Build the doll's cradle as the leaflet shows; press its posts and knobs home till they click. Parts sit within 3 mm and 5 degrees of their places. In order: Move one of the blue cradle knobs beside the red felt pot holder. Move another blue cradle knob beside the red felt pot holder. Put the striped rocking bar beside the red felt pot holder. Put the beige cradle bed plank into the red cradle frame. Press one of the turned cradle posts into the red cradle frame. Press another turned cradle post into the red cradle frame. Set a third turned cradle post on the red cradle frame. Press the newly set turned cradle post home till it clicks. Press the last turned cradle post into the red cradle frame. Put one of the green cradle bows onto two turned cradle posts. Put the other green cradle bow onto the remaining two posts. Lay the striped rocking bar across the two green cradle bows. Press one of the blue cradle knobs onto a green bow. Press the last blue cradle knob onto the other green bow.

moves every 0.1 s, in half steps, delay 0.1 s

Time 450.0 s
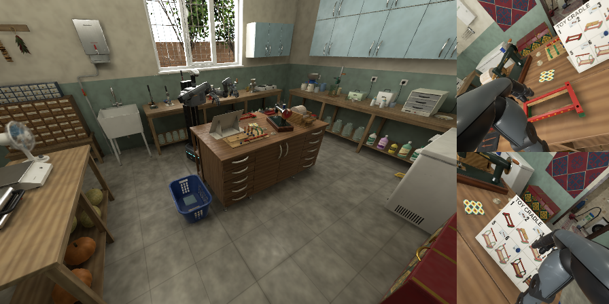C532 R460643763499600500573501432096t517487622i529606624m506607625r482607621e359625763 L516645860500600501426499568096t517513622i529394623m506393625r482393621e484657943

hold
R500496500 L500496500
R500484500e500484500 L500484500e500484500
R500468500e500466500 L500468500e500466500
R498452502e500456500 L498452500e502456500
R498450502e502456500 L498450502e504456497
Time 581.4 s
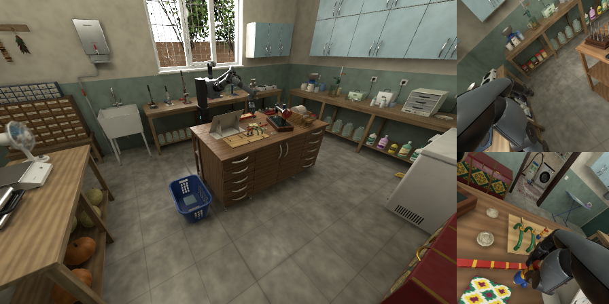C532 R575678770502600497501497400005t517536622i525559624m506556624r487542556e502577786 L538620996499600500414499450096t517513622i529394623m506393625r482393621e444621999

R528492605500478500500
R528494605500478500500
R526494605498476500500
R526494607498476500500
R528494607500476500500
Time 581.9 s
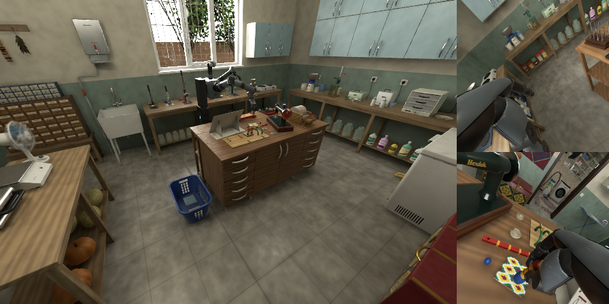C532 R582676799502600496522495403005t517536622i525559624m506556624r487542556e507584786 L538620996499600500414499450096t517513622i529394623m506393625r482393621e444621999

R528494605500478498500
R528494605500478498500
R528498605498476500500t505532484m500482489r500501500
R525514600498478500500e551560532
R524534588500480498500e545560532
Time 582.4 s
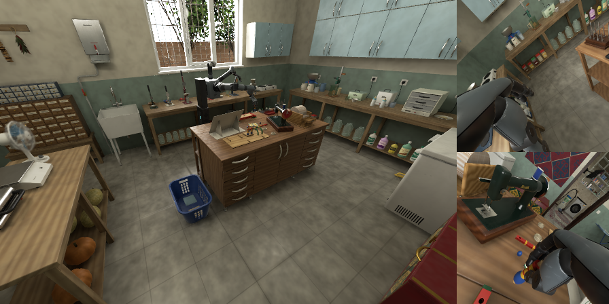C532 R589675827503600495542494410005t517536622i525559624m506556624r486543556e518600788 L538620996499600500414499450096t517513622i529394623m506393625r482393621e444621999

R516550558500486498500e531550524
R506560527500494500500
R503554508
R500540500
R500520498
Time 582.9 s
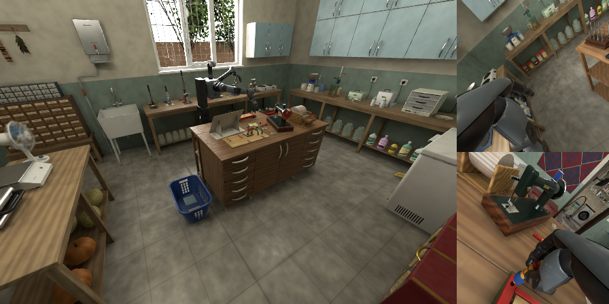C532 R592688838504600495550494413005t517536622i525559624m506556624r486543556e525613795 L538620996499600500414499450096t517513622i529394623m506393625r482393621e444621999

R498506500
hold
hold
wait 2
R498500500
R498500498
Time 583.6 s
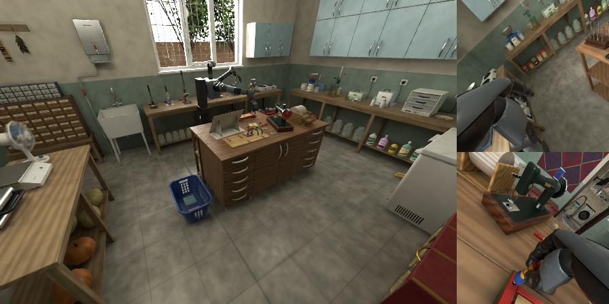C532 R592689838504600495550494413005t517536622i525559624m506556624r486543556e526614795 L538620996499600500414499450096t517513622i529394623m506393625r482393621e444621999

hold
hold
hold
R498502502498500500500
R496504503496500499500
R496506501494500499500
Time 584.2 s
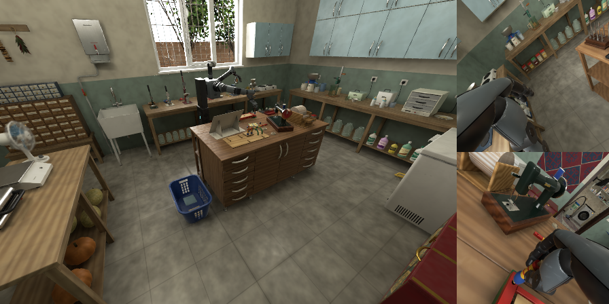C532 R592690838504600494550493414005t517536622i525559624m506556624r486543556e526614795 L538620996499600500414499450096t517513622i529394623m506393625r482393621e444621999

R498506500
R500506500
R500508500
R500510500
R500510500
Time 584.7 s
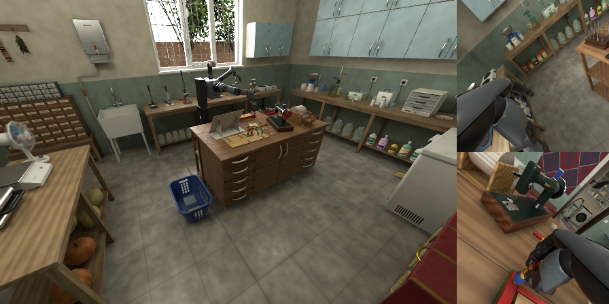C532 R591692838505600492550491414005t517536622i525559624m506556624r486543556e526616796 L538620996499600500414499450096t517513622i529394623m506393625r482393621e444621999

R500510500
R500510500
R500510500t504532485i498480491
R500510498
R500510498
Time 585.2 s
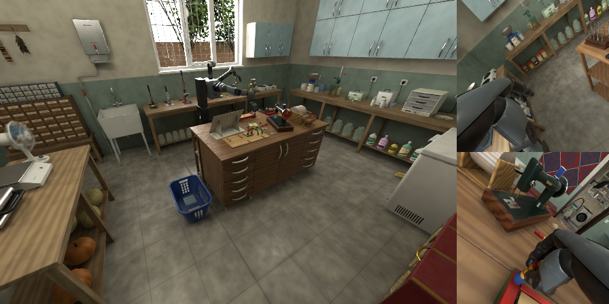C532 R591694838505600492550491414005t517536622i525559624m506556624r486543556e526617796 L538620996499600500414499450096t517513622i529394623m506393625r482393621e444621999

R500508500
R498508500
R498512500
R500514502
R500516502
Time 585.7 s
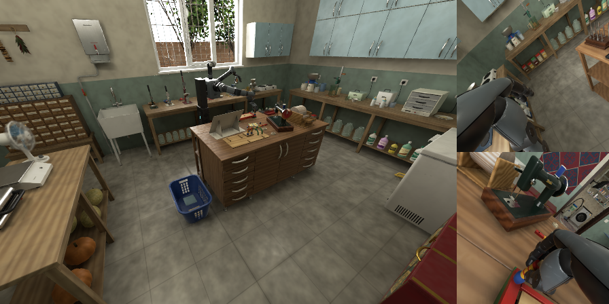C532 R592696838505600492549490414005t517536622i525559624m506556624r486543556e526618797 L538620996499600500414499450096t517513622i529394623m506393625r482393621e444621999

R498518502
R498520502
R499524504
R499528504
R504502499500500500500t505533483i498481492m500483491
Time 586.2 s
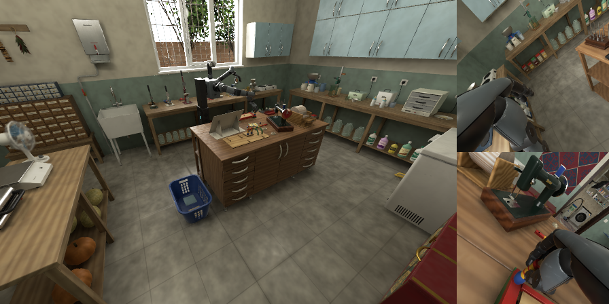C532 R592696838506599491549489414005t517537622i525559624m506557624r486543556e527618797 L537620996500600500414500450096t517513622i529394623m506393625r482393621e444621999

hold
hold
hold
hold
hold
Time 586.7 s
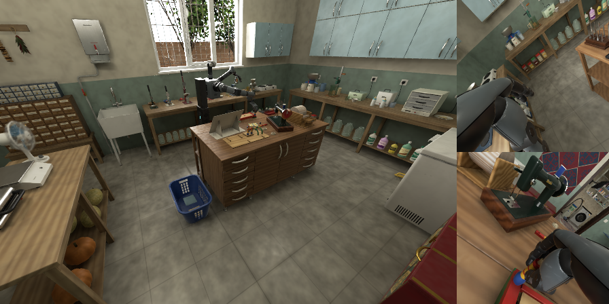C532 R592696838506599491549490414004t517537622i525560625m506557624r486543556e527618797 L538620996499600500414499450096t517513622i529394623m506393625r482393621e444621999

R500498502
R500494502
R500494500
R500494498
L500500498
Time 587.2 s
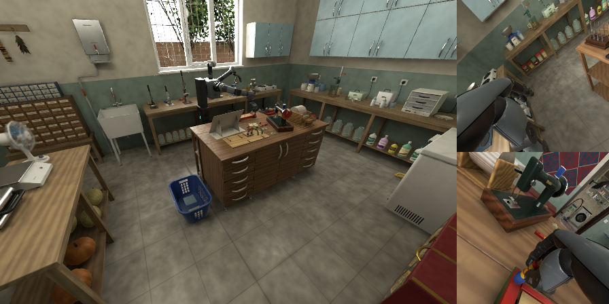C532 R592695838506599491549490414005t517537622i525560625m506557624r486543556e527618797 L538620996499600500414499450096t517513622i529394623m506393625r482393621e444621999

hold
R500498500t503525489i499485494m500486493 L500500500
R504500497t501509497i500495498m500495498
R505500495500502498500t500499500i500501500m500501500
Rt500499500i500501500 L498500500
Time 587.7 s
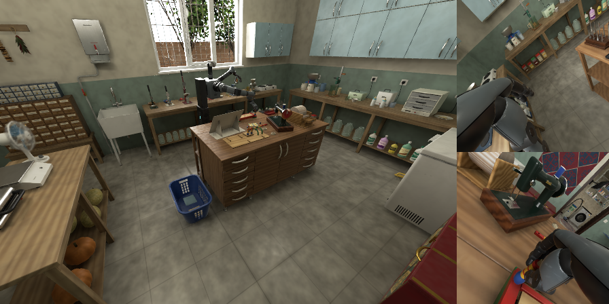C532 R593695837506599491549489413006t517536623i525560625m506557624r486543556e527617796 L538620996499600500414499450096t517513622i529394623m506393625r482393621e444621999

Rt500499500i500502500m500502500
Rt500499500i500502500m500502500
R500496502t500495500i501505500m500507500r500499502
R498480502t500490500i501507500m500511499r500499505
R496462501m500509500r500499505
